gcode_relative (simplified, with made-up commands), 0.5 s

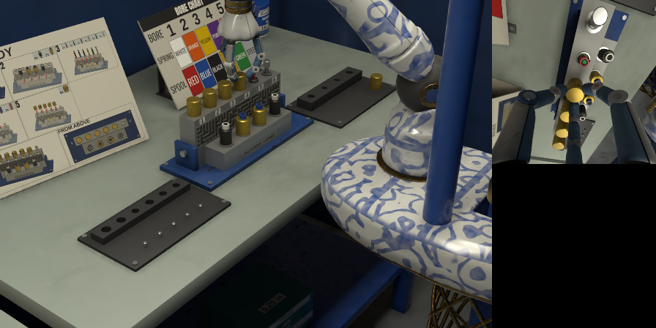R 524 -12 172, 1 1 -100, -97 26 -1, 26, tips 0 -21 146, 20 11 147, -17 10 147. Base. Camera -531 1280 938, 54 -67 -52, -78 -62 -1

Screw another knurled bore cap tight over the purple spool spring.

G91 G1 X-0.4 Y-0.6 Z6.0 A-0.2 B0.0 C57.2 S33.7
M100 (thumb) 0.0 -3.5 0.3
M100 (index) 3.1 2.2 0.5
M100 (middle) -4.0 2.6 0.2
